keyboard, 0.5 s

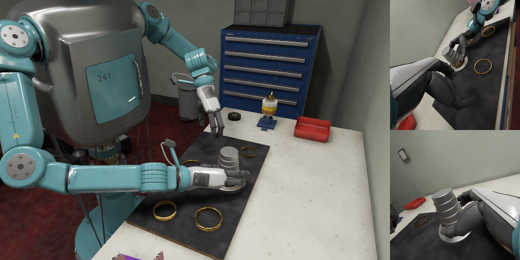R 81 488 600, 50 44 74, 85 -11 -51, 75, tips 17 8 125, 22 106 123, 4 91 125. L 37 438 755, 0 100 0, -44 0 90, 70, tips 15 -4 124, 21 -89 125, 4 -90 125. Base. Camera 541, -1 50 86, 100 2 0

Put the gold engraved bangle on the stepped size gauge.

R> r20 w1 k3 q1 j2 z4 thumb -1 -6 0 index -1 -7 1 middle 0 2 0
